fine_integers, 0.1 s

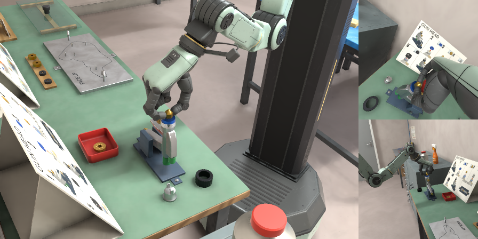R 693 4 169, 1 1 -100, 93 -36 0, 6, tips 22 38 128, 25 71 131, 8 54 76, -13 51 67. Base. Camera 1302 503 747, -64 -49 -60, -63 77 5
69259,362,16937,-25831,-17793,-161,574,2217,3768,12842,2481,7076,13069,806,5426,7586,-1341,5124,6736,0,0,0

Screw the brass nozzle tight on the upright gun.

69194,538,16883,-28438,-13295,24,0,2310,4498,12563,2576,6233,12649,809,5391,7611,-1336,5045,6780,-10,1,-1
